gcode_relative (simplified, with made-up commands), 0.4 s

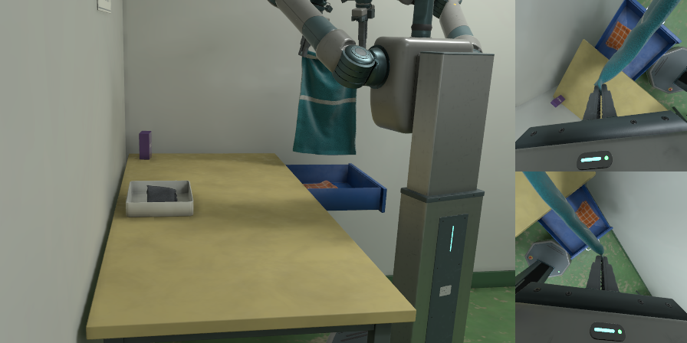R 611 -176 655, 14 -16 -98, 49 -84 21, 3. L 674 77 622, 22 14 -96, -84 -48 -26, 5. Base. Camera -1405 1278 708, 87 -42 -24, -43 -90 4

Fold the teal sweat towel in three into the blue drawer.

T1 G91 G1 X-2.2 Y-0.1 Z-85.1 A0.0 B0.0 C0.0 S5.7
T2 G91 G1 X-0.6 Y-0.8 Z-86.0 A0.0 B0.0 C0.0 S6.9
